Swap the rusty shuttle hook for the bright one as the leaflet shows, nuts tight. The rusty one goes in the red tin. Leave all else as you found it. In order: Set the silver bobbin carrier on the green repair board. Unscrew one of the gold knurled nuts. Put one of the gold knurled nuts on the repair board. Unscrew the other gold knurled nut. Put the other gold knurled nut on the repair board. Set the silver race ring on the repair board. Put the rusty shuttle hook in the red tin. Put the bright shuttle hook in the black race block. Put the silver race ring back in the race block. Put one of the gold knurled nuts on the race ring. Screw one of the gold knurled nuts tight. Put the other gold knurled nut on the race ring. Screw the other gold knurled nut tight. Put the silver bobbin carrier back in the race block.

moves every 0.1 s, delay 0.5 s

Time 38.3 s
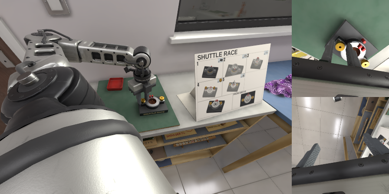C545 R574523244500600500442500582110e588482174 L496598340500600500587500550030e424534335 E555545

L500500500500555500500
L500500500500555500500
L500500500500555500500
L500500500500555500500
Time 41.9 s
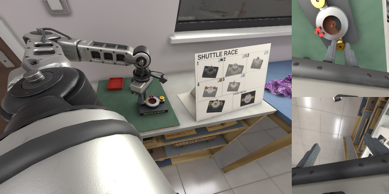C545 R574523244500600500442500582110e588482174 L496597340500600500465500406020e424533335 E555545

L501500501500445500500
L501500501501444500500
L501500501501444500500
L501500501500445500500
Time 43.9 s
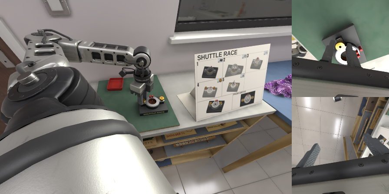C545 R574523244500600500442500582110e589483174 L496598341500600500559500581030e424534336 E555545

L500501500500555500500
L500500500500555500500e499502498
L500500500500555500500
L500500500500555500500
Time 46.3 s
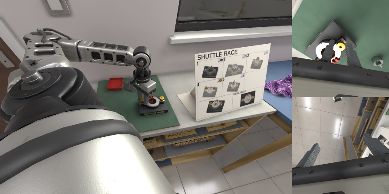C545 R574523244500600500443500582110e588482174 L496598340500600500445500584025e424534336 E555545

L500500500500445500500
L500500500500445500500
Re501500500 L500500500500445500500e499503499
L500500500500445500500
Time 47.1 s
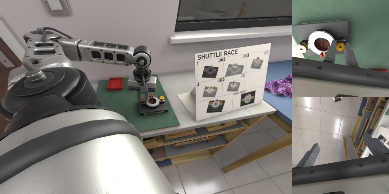C545 R574523244500600500442500582110e588482174 L496598341500600500400500504020e425533336 E555545

L501500500500445500500
L501500500501445500500
Re500499500 L501500500501445500500e500503500
L501500500500445500500
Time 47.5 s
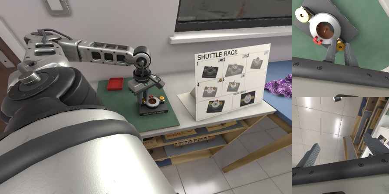C545 R574523244500600500442500582110e588482174 L496598340500600500438500422020e424534336 E555545

L501500500500445500500
L501500501501445500500
L501500501501444500500
L501500501501444500500
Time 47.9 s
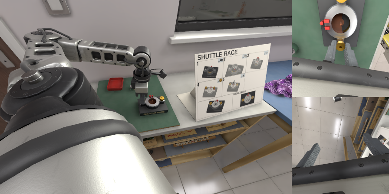C545 R574523244500600500442500582110e588482174 L496598340499600500516500401020e424534336 E555545

L501500501501445500500
L501500501501445500500
L500500501501445500500
L500500501500445500500e500502499
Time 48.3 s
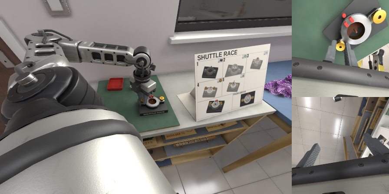C545 R574523244500600500442500582110e588482174 L496598340500600499578500437020e424534336 E555545

L500500501500445500500
L500501501500445501500
L500501501500448501500
L500501501500467500500
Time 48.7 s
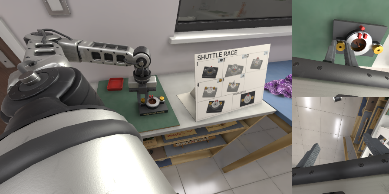C545 R574523244500600500442500582110e588482174 L496598340500600500599500516020e424534335 E555545

hold
hold
hold
L500501500500523500510
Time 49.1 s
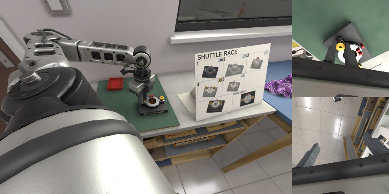C545 R574523244500600500442500582110e588482174 L496598340500600500556500583020e424534336 E555545

L500501500500546500500
L500500500500555500500
L500499500500556500500
L500500500500555500500
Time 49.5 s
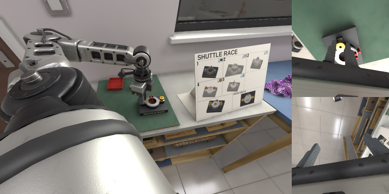C545 R574523244500600500442500582110e588482174 L496598340500600500539500592020e424534336 E555545

L500500500500555500500
L500500500500555500500
L500500500500555500500
L500500500500555500500
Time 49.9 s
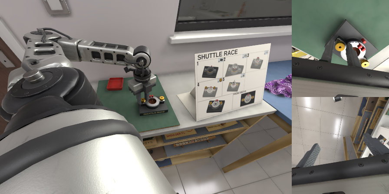C545 R574523244500600500442500582110e588482174 L496598340500600500591500540030e424533336 E555545

L500500500500555500500e499502498
L500500500500555500500
L500500500500555500500
L500500500500555500500
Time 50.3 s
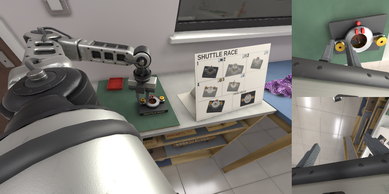C545 R574523244500600500442500582110e588482174 L496598340500600500595500470030e425533336 E555545

L500500500500555500500
L500500500499555500500
L500500500499555500500
L500500500500555500500
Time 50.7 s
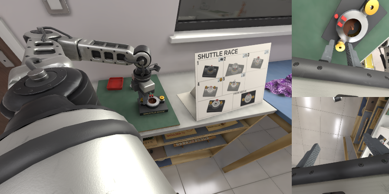C545 R574522244500600500442500582110e588482174 L496597340499600500532500405030e425532336 E555545

L500500500500555500500
Re501500500 L500500500500555500500e499503499
L500500500500555500500
L500500501500555500500
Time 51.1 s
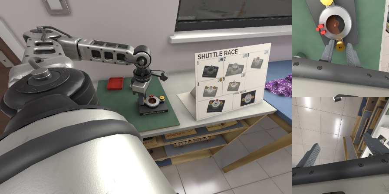C545 R574522244500600500442500582110e588482174 L496597340500600500461500408030e425532336 E555545

L499501500499555500500
L500500500499555500500
L500500500500555500500
L500500500500555500500
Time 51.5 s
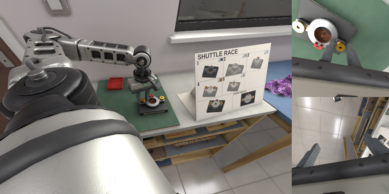C545 R574523244500600500442500582110e588482174 L496597340500600500406500467030e424533336 E555545

L500500500500551500495
L500500500500532500500
L500500500500509500474
L500500500500480500500
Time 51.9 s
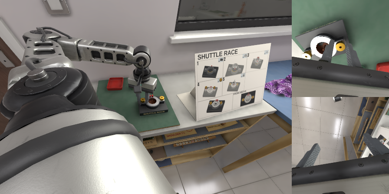C545 R574523244500600500442500582110e588482174 L496597341500600500418500557030e424533336 E555545

L500500500500456500500
L500500500500446500500
Re500499500 L500500500500445500500e500503500
L500500500500445500500
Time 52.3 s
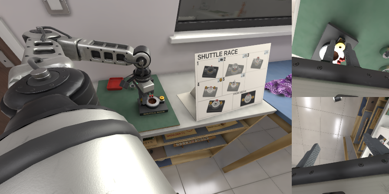C545 R574523244500600500442500582110e588482174 L496597340500600500454500589020e424532336 E555545

L500500500500445500500
L500500500500445500500
L500500500500445500500
L500500500500444500500
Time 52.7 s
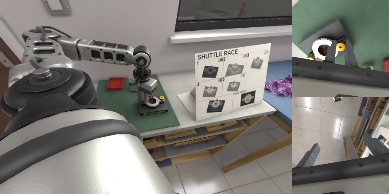C545 R574523244500600500442500582110e588482174 L496597340500600500410500544020e424532336 E555545

L501500500500444500500
L501500500500445500500
L501500500500445500500
L501500500500445500500e500502499
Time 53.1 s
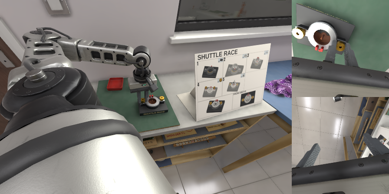C545 R574523244500600500442500582110e588482174 L496598341500600500411500454020e424533335 E555545

L501500500500445500500
L501500500500445500500
L501500500500445500500
L500500500500445500500
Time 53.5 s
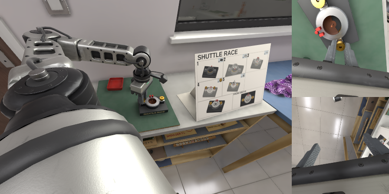C545 R574523244500600500442500582110e588482174 L496598340500600500475500403020e424532336 E555545

L500500500500445500500
L500500500500445500500
L500500500500444500500
Re501500500 L500500500500444500500e500504500
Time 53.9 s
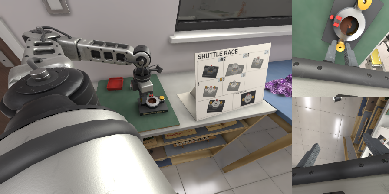C545 R574522244500600500442500582110e588482174 L496597340500600500546500411019e424532336 E555545

L500500500500445500500
L500500500500445500500
L500501500500445500500
L500500500500445500500
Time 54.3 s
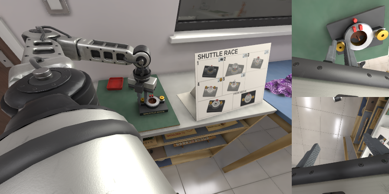C545 R574522244500600500442500582110e588482174 L496597341500600500597500474019e424532336 E555545

L500500500500449500500
L500499500500468500500
L501497500
L500497500500498500500
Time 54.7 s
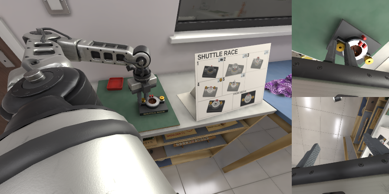C545 R574523244500600500442500582110e588482174 L496597340500600500578500563019e424533335 E555545

hold
hold
hold
L499489501500506500500
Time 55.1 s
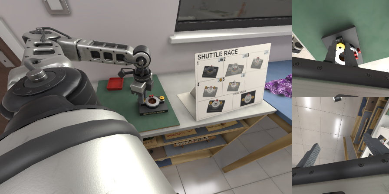C545 R574523244500600500442500582110e588482174 L496597340500600500539500592019e424533335 E555545

L497479503500514500500
L494483507500529501500
Re501500500 L490493511500543501500e493504495
L489498513499549500500e492506493
L489500513500550500500
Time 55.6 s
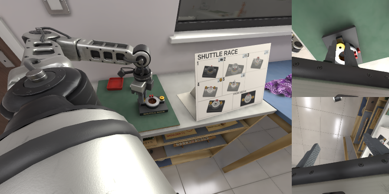C545 R574523244500600500442500582110e588482174 L496596340500600500538500592019e424533335 E555545

L488501512500551500500
L489500513500551500500
L489499513500551500500
L489500512500551500500e495504494
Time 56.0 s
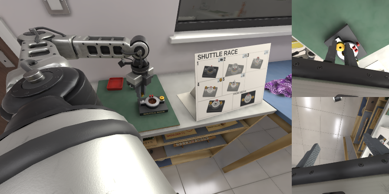C545 R574523244500600500442500582110e588482174 L493590343500600500573500569019e422533334 E555545

L489500512500551500500
L489501513501551500500
L488504513500551500500
L489507513500550500500
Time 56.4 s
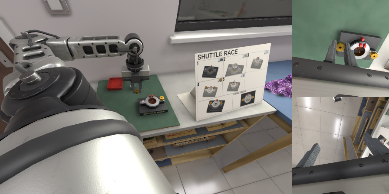C545 R574523244500600500442500582110e588483174 L488590350500600500599500490019e418534330 E555545

L490517511500545500500e498501497
L492526509500538500500e498502498
L496532505500522500500e501501501
L499533501500508500500
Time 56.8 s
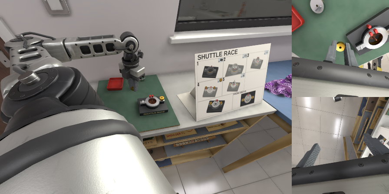C545 R574523244500600500442500582110e588483174 L483590354500600500572500430019e416535328 E555545

L500526500
L500517500
L500508500
hold
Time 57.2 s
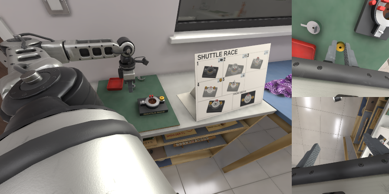C545 R574523244500600500442500582110e588483174 L479599360500600500509500400019e415535327 E555545

hold
L500501500500500500514
L500499500
L500490500
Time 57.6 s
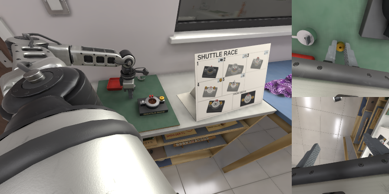C545 R574523244500600500442500582110e588483174 L478610360499600500505500400019e417535329 E555545

L500478500
L500471499500501500500
L502470499500504500500
L510472497500517500500
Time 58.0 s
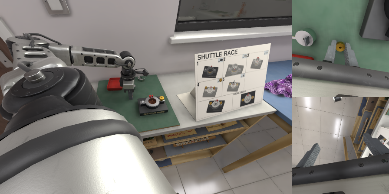C545 R574523244500600500442500582110e588483174 L478610360500600500506500400033e417535329 E555545

L518476494500532500500
L523485491500542500500e513500512
L525494490499547500500e515500514
L525498490499549500500
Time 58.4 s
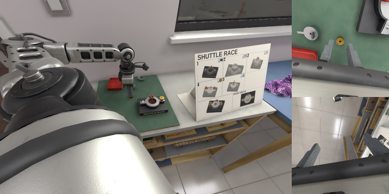C545 R574523244500600500442500582110e588483174 L479598360500600500503500400033e415535327 E555545

L526500490500549500500
L526500490500549500500
L526500491500548500500
L526500491500548500500
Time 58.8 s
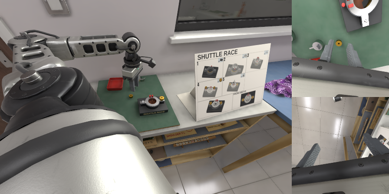C545 R574523244500600500442500582110e588483174 L488591356500600500447500415033e420534332 E555545

L526500490500549500500
L526500490500549500500
L525500490499549500500
Re500500499 L524500491499547500500e523494510
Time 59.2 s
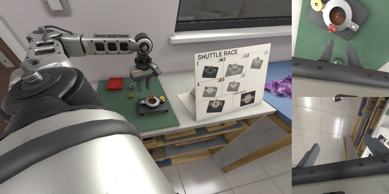C545 R574523244500600500442500582110e588483174 L499591352500600500404500473033e429532339 E555545

L523500491500543499500
L518501494500533499500
L511503496500522500500
L506502498500511500500
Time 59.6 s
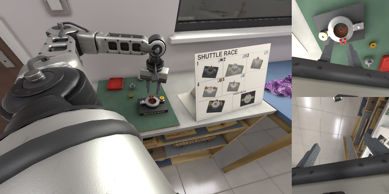C545 R574523244500600500442500582110e588483174 L509591348500600500407499537033e436531343 E555545

hold
hold
L499500500500500500500
hold
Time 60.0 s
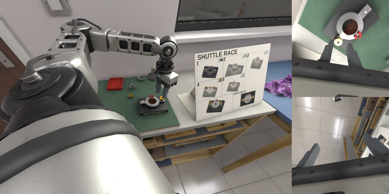C545 R574523244500600500442500582110e588483174 L518592345500600500445500583033e447530347 E555545

L500501500500501500500
L500503500500506500500
L500505500500511500500
L500508500500513500500
L500510500500511500500
L500511500500507500500
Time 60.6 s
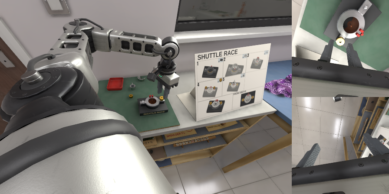C545 R574523244500600500442500582110e588483174 L519592344500600500448500585033e447530347 E555545

L500510500
L500505500
hold
hold
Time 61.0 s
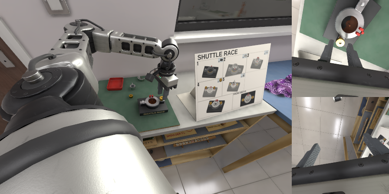C545 R574523244500600500442500582110e588483174 L519594344500600500460500592033e447530347 E555545

L500500500500500500467
hold
hold
hold
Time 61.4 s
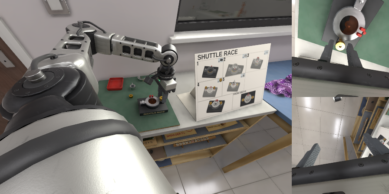C545 R574523244500600500442500582110e588483174 L519598344500600500466500594033e448531348 E555545

L500500500500487500500
L500500500500465500500
L500500500501450500500
L500500500500446500500e500499500
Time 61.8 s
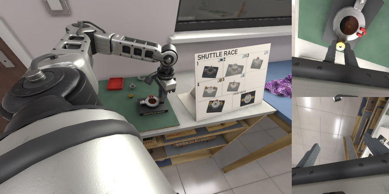C545 R574523244500600500442500582110e588483174 L519598344500600500466500594020e448531348 E555545

L500500500500445500500
L500500500500445500500
L500500500500445500500
Re499500500 L500500500500444500500e500498500
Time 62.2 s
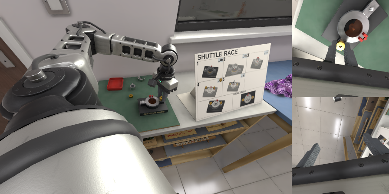C545 R574523244500600500442500582110e588483174 L519598344500600500436500577019e448531347 E555545

L500500500500444500500
L500500500500445500500
L501500500500445500500
L501500500500445500500
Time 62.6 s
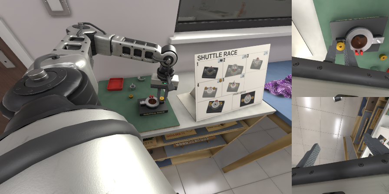C545 R574524244500600500442500582110e589483174 L519598344500600500400500494019e448532347 E555545

L501500500500445500500
Re499500500 L501500500500445500500e501497500
L501501500500445500500
L501501500500445500500
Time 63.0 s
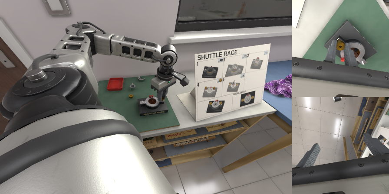C545 R574523244500600500442500582110e588482174 L519598344500600500430500429019e448531347 E555545

L501501501500445500500
L501501501500445500500
L501501501500444500500
L501501501501444500500
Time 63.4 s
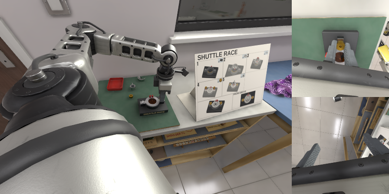C545 R574523244500600500442500582110e588482174 L519598344500600500505500400019e448531347 E555545

L501501501501445500500e500498501
L501501501500445500500
L500501501500445500500
L500501501500445500500
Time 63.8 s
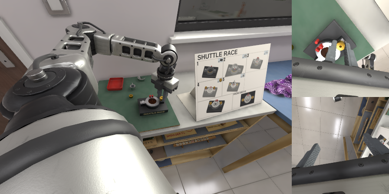C545 R574523244500600500442500582110e588482174 L519598344500600500577500437019e448532348 E555545

L500501501500444500500
Re499500500 L500501501500444500500e501498500
L500501501500457500500
L500501501500480500500
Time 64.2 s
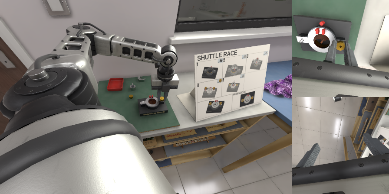C545 R574524244500600500442500582110e588482174 L519598344500600500599500515019e448532348 E555545

L500501501500495500500
hold
hold
L500501501500523500511
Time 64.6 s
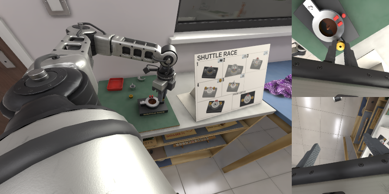C545 R574524244500600500443500582110e588482174 L519598344500600500552500585019e448532348 E555545

L500501501500547500500
L500501500500555500500
L500500500500555500500
L500499500500555500500
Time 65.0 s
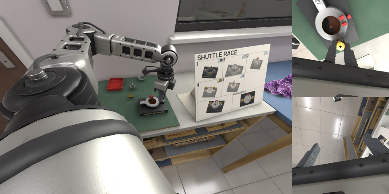C545 R574523244500600500442500582110e588482174 L519598344500600500548500588019e448532348 E555545

Re499500500 L500500500500555500500e500497500
L500500500500555500500
L500500500500555500500
L500500499500555500500
